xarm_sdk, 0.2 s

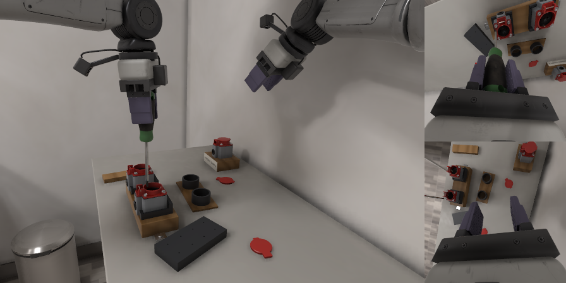R 287 -172 324, 28 60 -75, 91 -42 0, 50. L 87 16 261, 2 -7 -100, 95 32 -1, 33. Base. Camera -353 -271 372, 91 30 -30, 33 -94 4
right.set_servo_cartesian([286.6, -172.5, 323.8, 179.7, -41.8, 65.2])
right.set_gripper_position(450)
left.set_servo_cartesian([86.8, 16.0, 261.2, -179.7, 4.1, 108.8])
left.set_gripper_position(302)
base.move(0.0, 0.0, 0.0)

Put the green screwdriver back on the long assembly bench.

right.set_servo_cartesian([286.1, -175.6, 299.8, 179.6, -41.9, 65.3])
left.set_servo_cartesian([104.0, 7.5, 270.2, -179.1, 6.6, 95.4])
left.set_gripper_position(0)
base.move(-0.1, -0.2, 0.0)
